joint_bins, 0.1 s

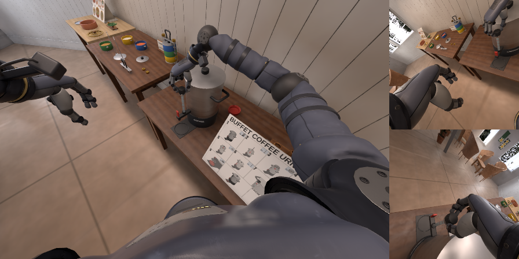R joints 76 32 -66 78 95 -73 -34, 605 -97 1043, -1 0 -100, 27 96 0, 27, tips 15 26 124, 24 68 125, 6 68 125, -10 40 65, -21 39 59. L joints 114 64 -88 134 81 -84 66, 431 200 1162, 0 0 -100, -99 11 0, 47, tips 15 -16 125, 24 -78 126, 6 -78 126, -10 -40 66, -21 -39 59. Torso joints 729. Base. Camera 119 -20 1429, 54 -15 -83, -27 -96 0

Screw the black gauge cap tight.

128 127 129 125 130 125 122 31 128 128 128 128 128 128 128 129 128 128 128 128 128 128 128 128 128 128 128 128 128 128 124 128 128 128 128 128 128 128 128 128 128 128 128 128 128 128 128 128 128 128
